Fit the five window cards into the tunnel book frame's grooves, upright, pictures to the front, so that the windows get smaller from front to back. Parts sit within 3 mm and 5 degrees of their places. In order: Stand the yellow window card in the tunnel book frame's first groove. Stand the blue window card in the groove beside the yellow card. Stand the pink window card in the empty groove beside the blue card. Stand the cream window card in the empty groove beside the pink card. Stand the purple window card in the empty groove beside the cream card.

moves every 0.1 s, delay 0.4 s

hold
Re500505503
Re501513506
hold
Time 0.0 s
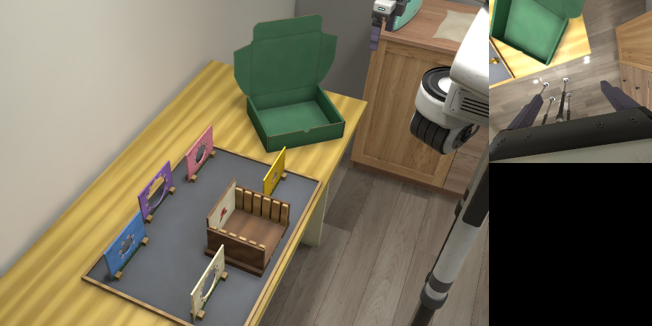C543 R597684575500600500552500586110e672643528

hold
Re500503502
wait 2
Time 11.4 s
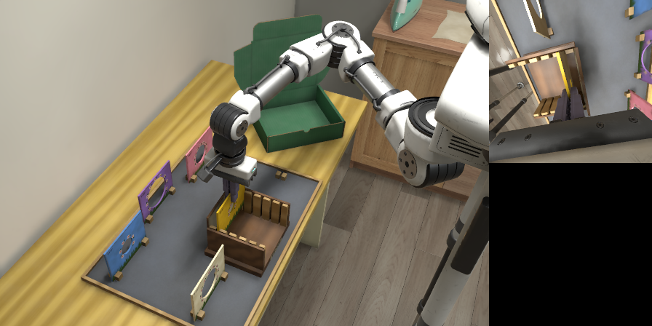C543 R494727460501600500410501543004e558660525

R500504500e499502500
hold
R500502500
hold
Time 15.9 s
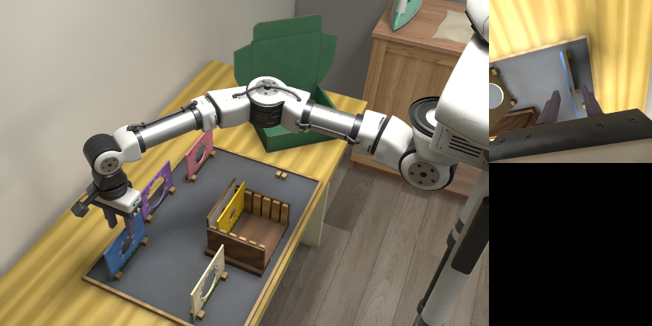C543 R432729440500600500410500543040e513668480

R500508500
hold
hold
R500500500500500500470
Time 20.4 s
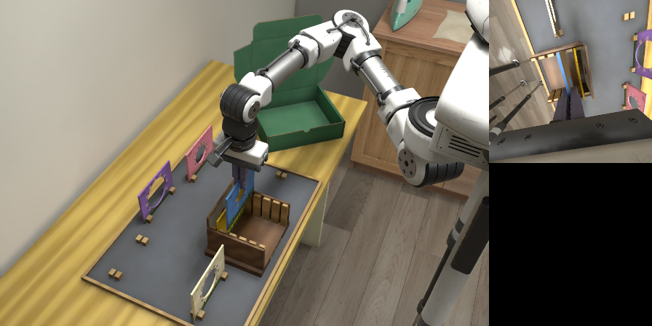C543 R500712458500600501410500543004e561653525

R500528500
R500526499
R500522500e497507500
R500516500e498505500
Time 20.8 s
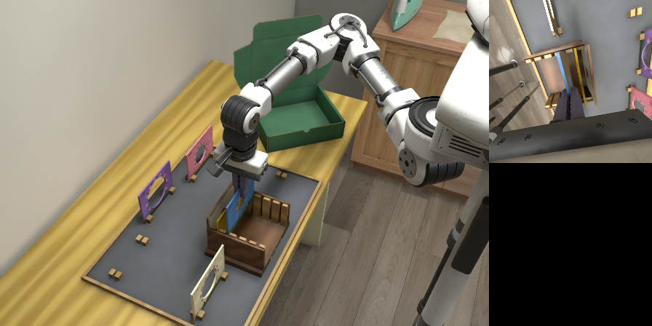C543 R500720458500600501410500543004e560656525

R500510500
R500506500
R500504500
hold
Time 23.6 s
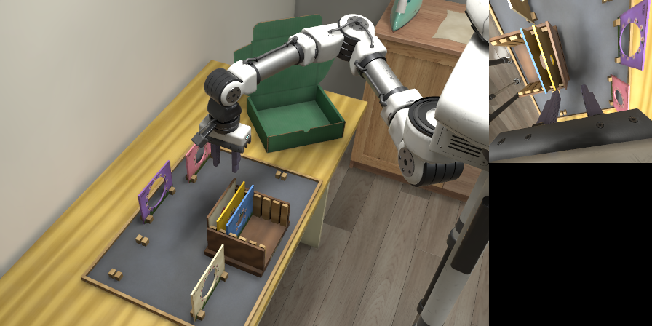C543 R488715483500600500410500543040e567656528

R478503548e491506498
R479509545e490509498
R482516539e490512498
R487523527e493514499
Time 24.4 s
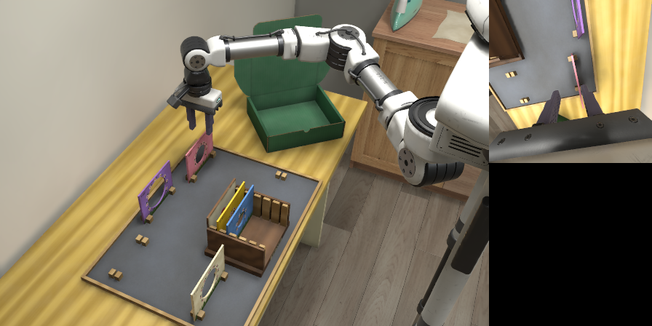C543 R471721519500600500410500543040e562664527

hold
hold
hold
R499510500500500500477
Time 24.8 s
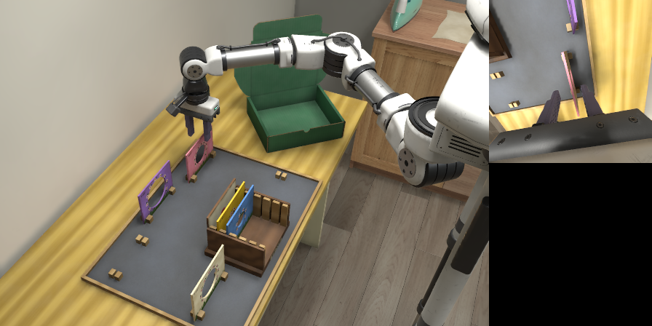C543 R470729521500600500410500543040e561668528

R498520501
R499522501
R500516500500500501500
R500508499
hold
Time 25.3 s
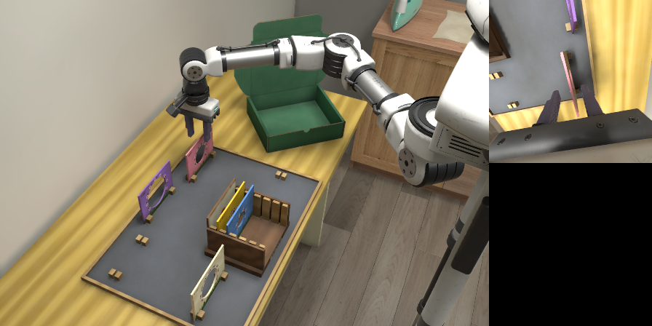C543 R470731521500600500410500543040e560670527

hold
R500500501500500500483
hold
hold
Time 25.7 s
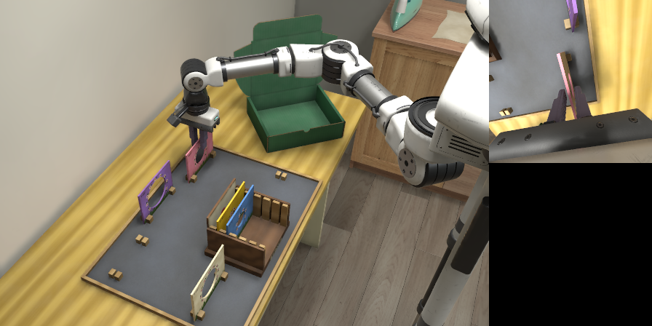C543 R470737521499600500410499543017e561673528

hold
hold
hold
hold
hold
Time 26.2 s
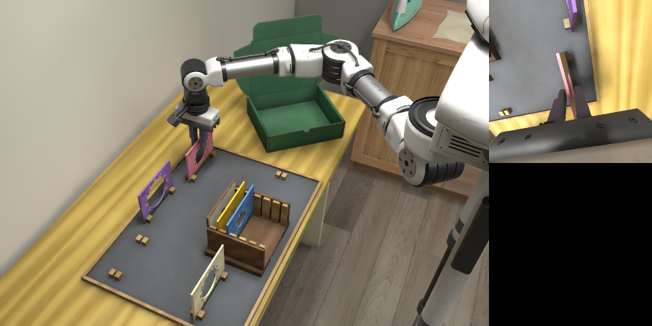C543 R470737521499600500410499543004e561673528

R500489500e499490499
R500477500
R500463499
R501454498
R503450494e501472497
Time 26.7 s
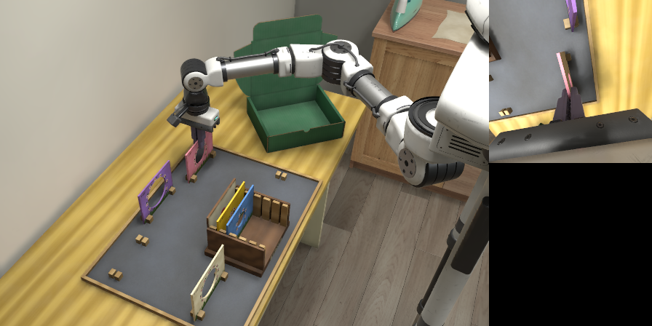C543 R470737521499600500410500543004e561671528

R506450488
R511454479
R515461471
R519471463e511482500
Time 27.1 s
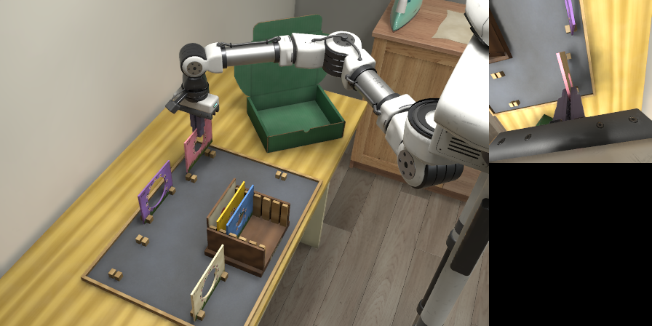C543 R470721521499600500410499543004e561662527

R522480457e512483500
R524489454e511486500
R525495453e509491500
R525499452e506494500
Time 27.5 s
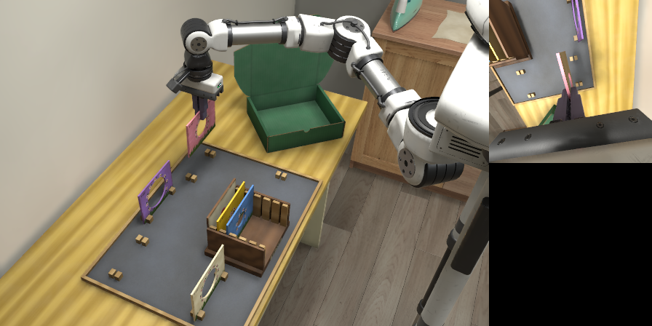C543 R475703511499600500410499543004e565653527

R525500452e503494499
R525501452e500494498
R525500452e498492496
R525501452e495492495
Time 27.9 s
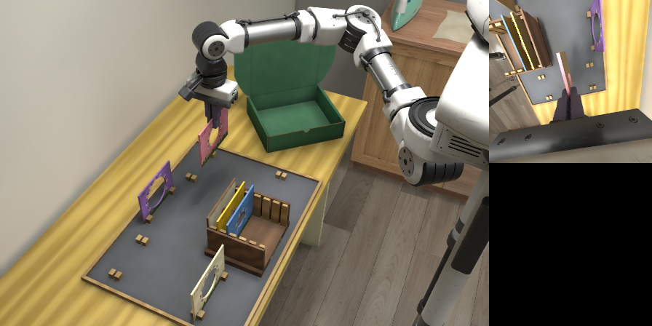C543 R485698492499600501410499543004e569649527

R523501454e492492494
R521503460e489499496
R517506467e485512499
R511510478499500499500e487516501
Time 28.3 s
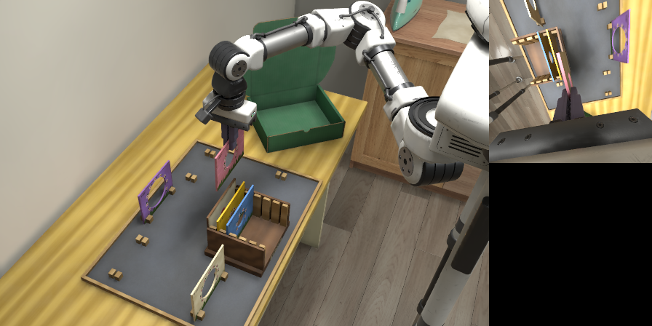C543 R496698472499600501410499543004e569645525

R506512487e491511500
R503510495
R501506498
R500503500
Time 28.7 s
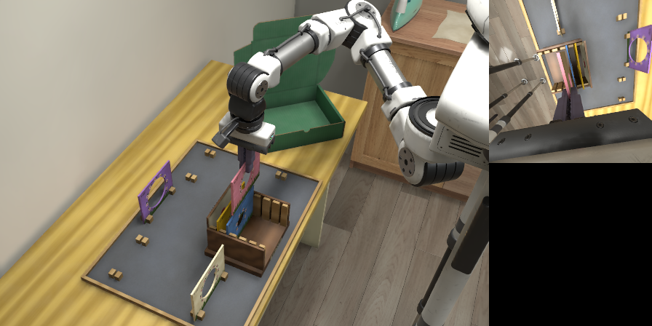C543 R504700457499600501410499543004e564648524

hold
hold
R500500500
hold
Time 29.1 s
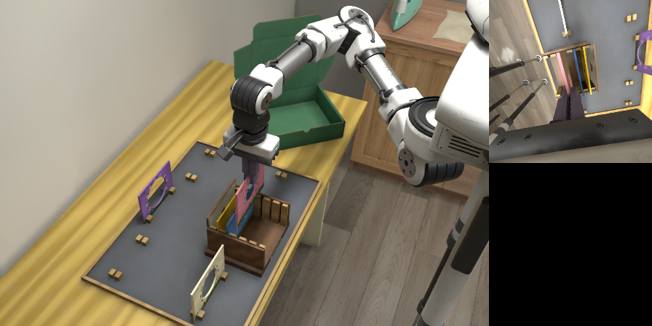C543 R505704455500600500410500543004e563649524

hold
R500508501
R500517501
R500521501
R500520501
R500517500
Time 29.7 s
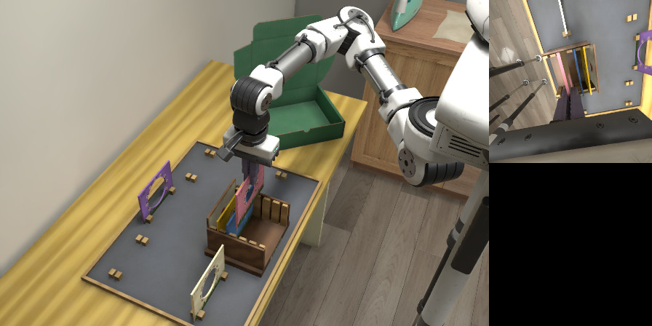C543 R505705455500600500410500543004e563650525

R500514500
R500516500e499503500
R500521500
R500526500
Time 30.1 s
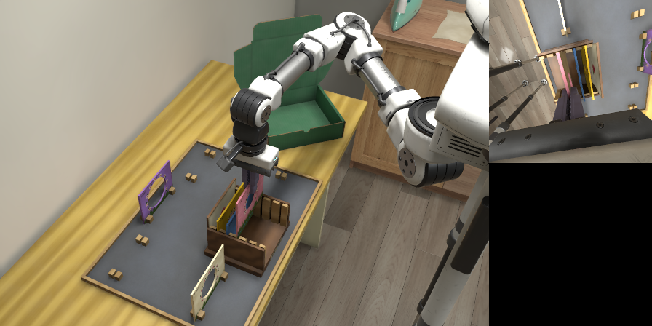C543 R505713455500600500410500543004e562654526

R500528500
R500527500
R500522500
R500516500
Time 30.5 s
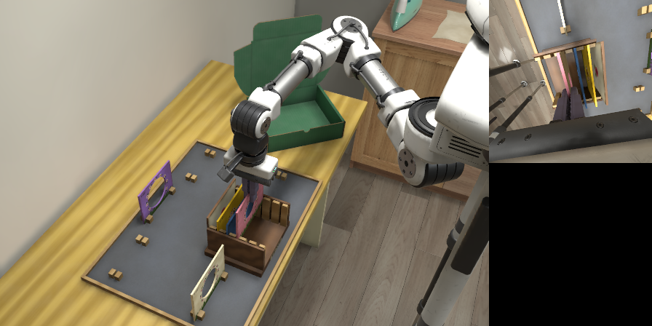C543 R505722455501600500410501543004e561658526

R501510500e499502500
R500506500
R500504500
hold
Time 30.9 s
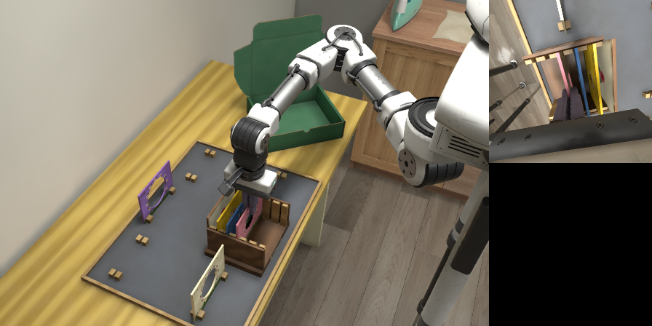C543 R505731455501600500410500543004e560663527

hold
R500500500
hold
hold
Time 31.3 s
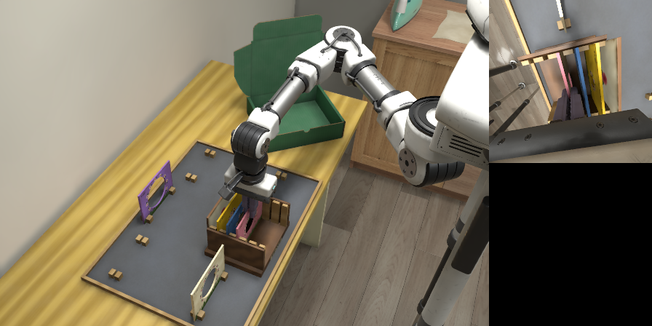C543 R505733455500600500410500543004e560663527

hold
R500500500500500500511
hold
hold
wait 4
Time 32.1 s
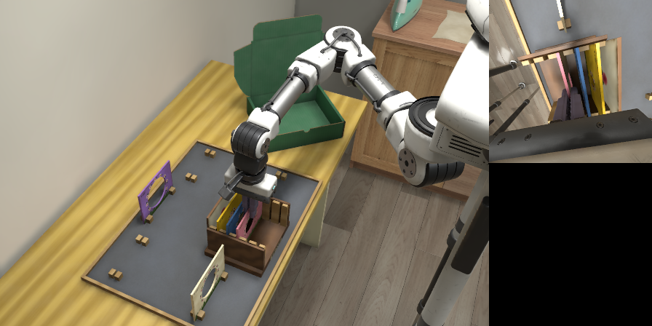C543 R505733455500600500410500543006e560663527

hold
R500490500
R500479500500500500525
R498466497
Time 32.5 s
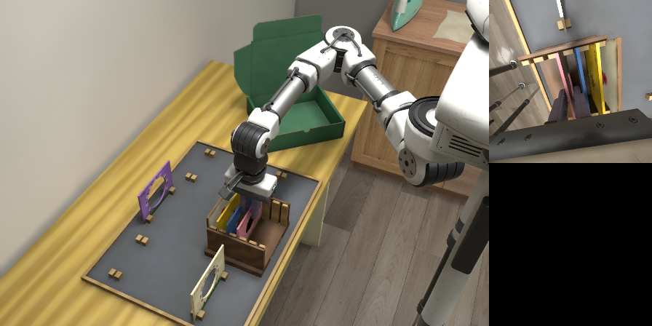C543 R505733455500600500410500543015e560663527

R494459490e493478492
R486467476e476479483
R478481463e462485476
R474494456
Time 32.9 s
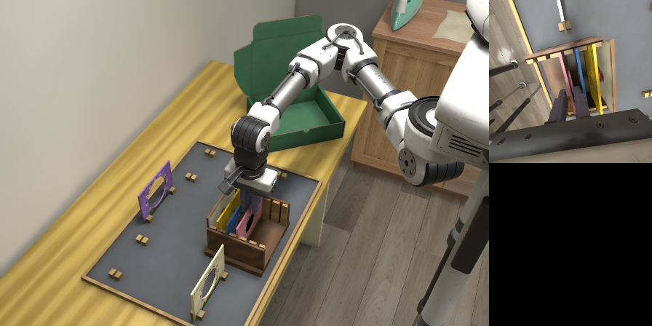C543 R505725455500600500410500543017e561660526

R473499454
R473502453
R473503453e458500461
R474509457e465501464
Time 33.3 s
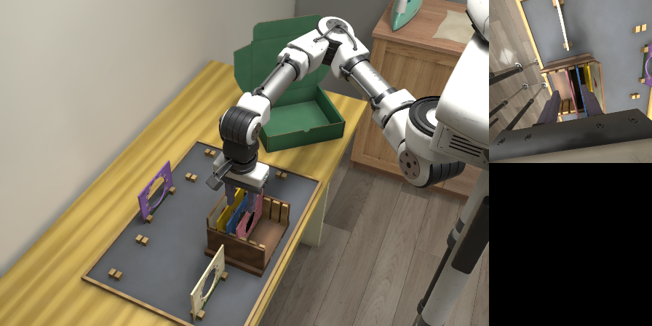C543 R497715441500600500410500543040e547653517

R477516463500501501500
R485524475
R491526485
R496523494
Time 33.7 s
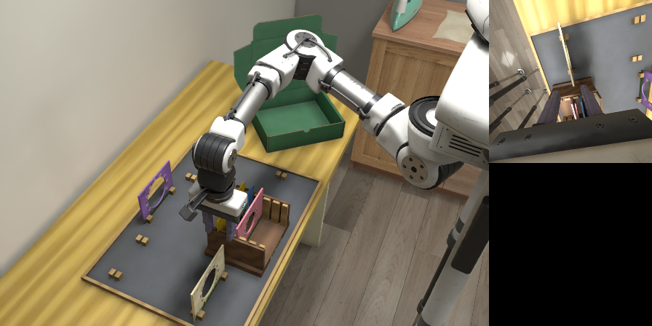C543 R486717422501600500410500543040e530654502

R499516498
R500508500
R500503500
hold
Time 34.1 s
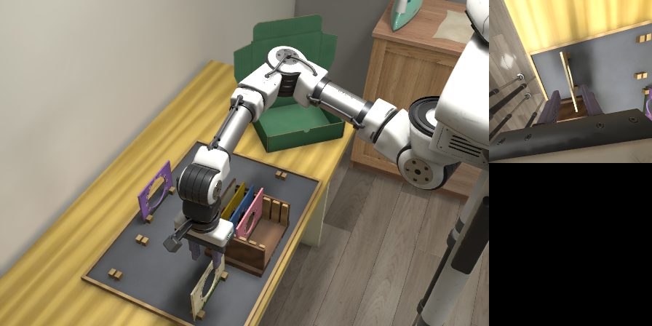C543 R482726415500600500410500544040e523659495

hold
R501510502500499500477e500501500
R502519503
R502521503
R501515501
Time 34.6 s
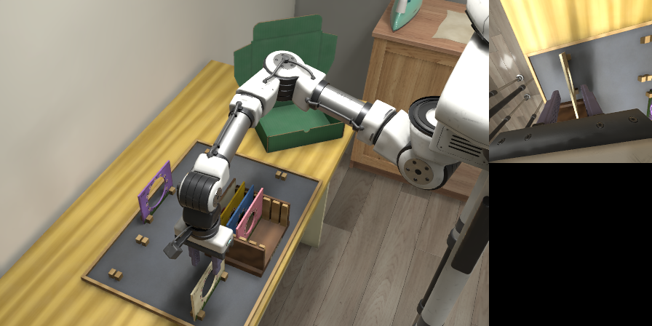C543 R482729414500600500410500544040e523661495

R501508500
hold
hold
R500500500501500500483
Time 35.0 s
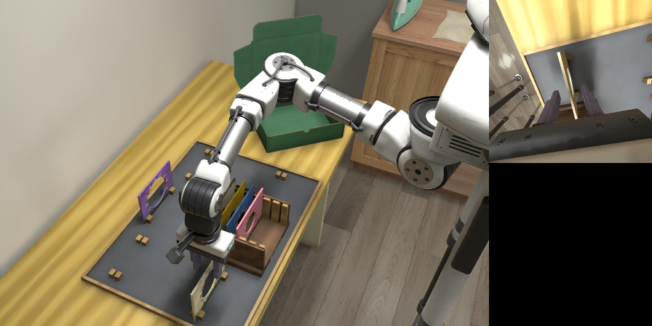C543 R482735415500600500410500543035e522664496

hold
hold
hold
hold
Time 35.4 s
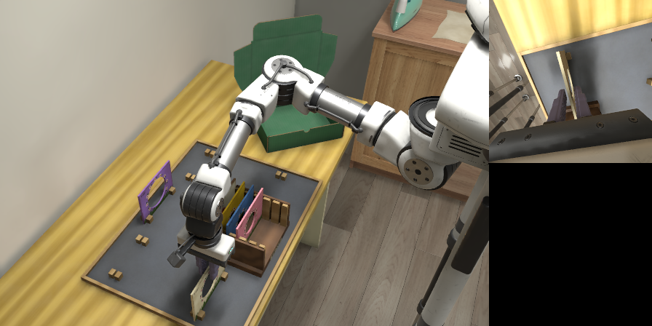C543 R482737415500600500410500543010e522664495

hold
R500490500
R500478500
R499463500e504480500
R499454500e505477500
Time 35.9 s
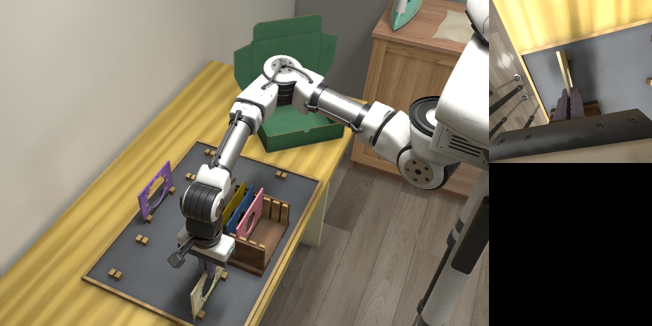C543 R482737415500600501410499543004e522664495

R500448500e506474499
R501448502e507475499
R506451509e513476506
R514456518e519480515
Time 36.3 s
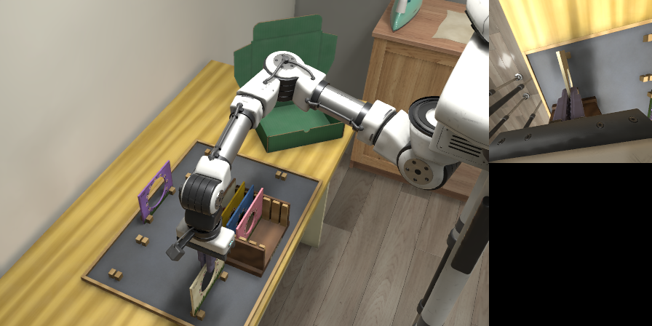C543 R482726415500600501410499543004e524657495

R523470529e527486526
R529484536e533493533
R532495541499500499500e538500537
R532498542e541503536
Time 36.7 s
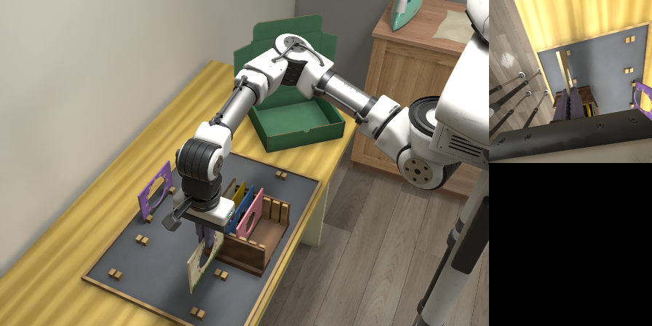C543 R484705418500600501410499543004e529647498

R533500541500500499500e542506534
R532502539e542507530
R527504535e539507525
R522506529
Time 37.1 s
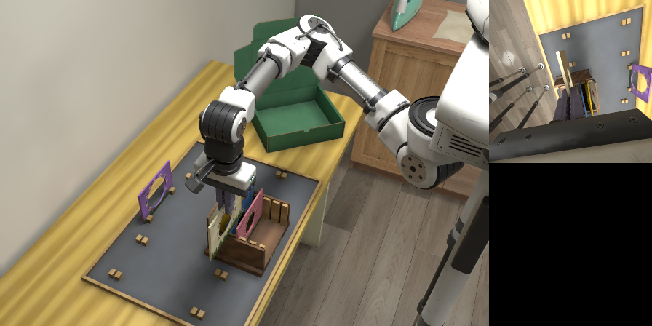C543 R496698433500600500410500543004e544646513

R516510519
R509512511
R503510505
R501506502
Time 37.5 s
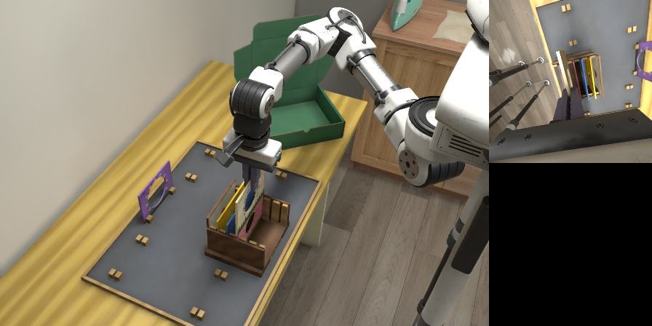C543 R508699448500600500410500543004e561649524

R500503500
R500502500
hold
hold
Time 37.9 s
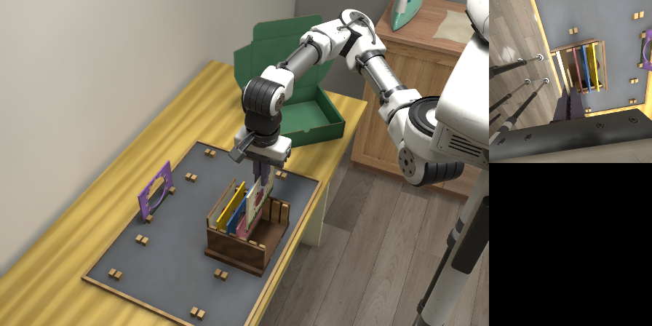C543 R511703453501600500410500543004e564652526

hold
R500507500
R500515500
R500520500
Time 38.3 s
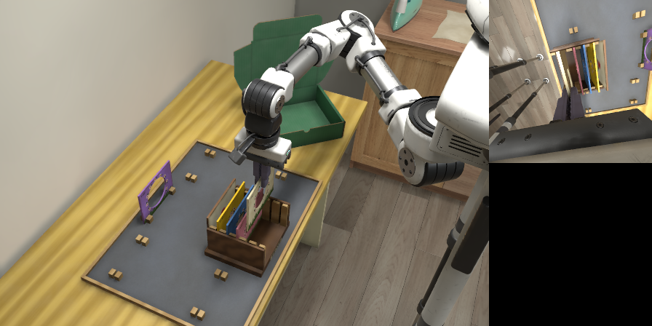C543 R512704453501600500410500543004e564652526

R500519500
R500516499e499504501
R500514500
R500516500
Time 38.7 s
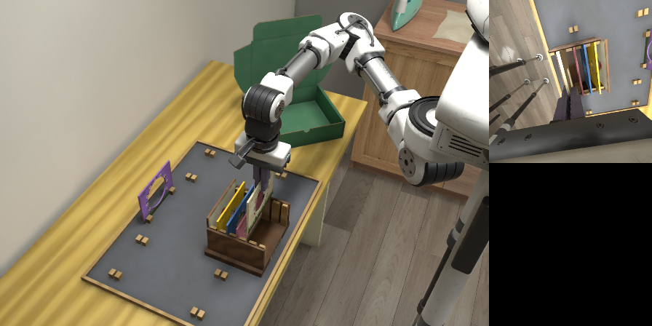C543 R511709453501600501410500543004e564655526

R500521500
R500526500
R500528500
R500526500e498511501
